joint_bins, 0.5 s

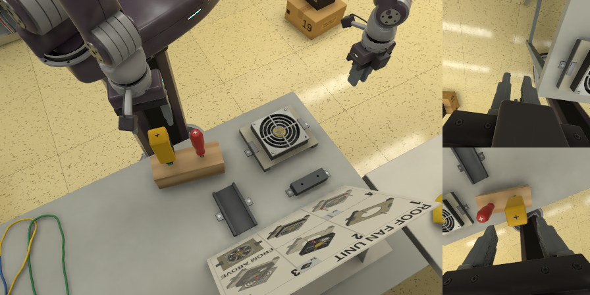R joints -6 -14 49 124 1 20 -145, 271 -163 280, 0 0 -100, -50 -87 0, 64. L joints 22 45 35 70 1 29 -40, 470 353 141, 1 0 -100, -30 -95 0, 20. Torso joints 918. Base. Camera 642 -280 821, -36 29 -88, 69 72 -5

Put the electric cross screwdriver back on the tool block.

done
